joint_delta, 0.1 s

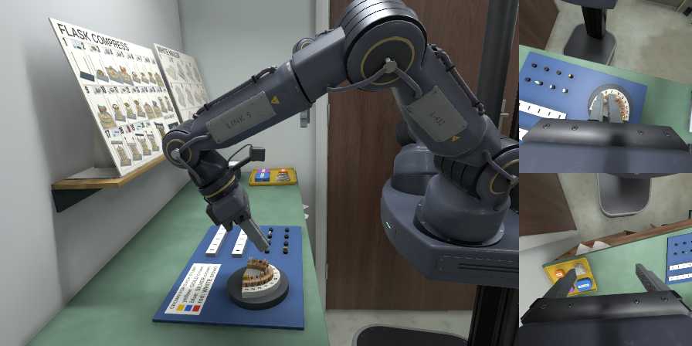R joints -9 10 5 97 -21 79 19, 411 -204 259, 0 0 -100, 0 100 0, 110. L joints 27 44 21 73 -27 94 21, 450 325 95, -48 -16 -87, -31 95 0, 7. Torso joints 475. Camera 325 804 368, 24 -93 -27, -97 -23 -5

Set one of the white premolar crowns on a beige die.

L521518486450485519453493
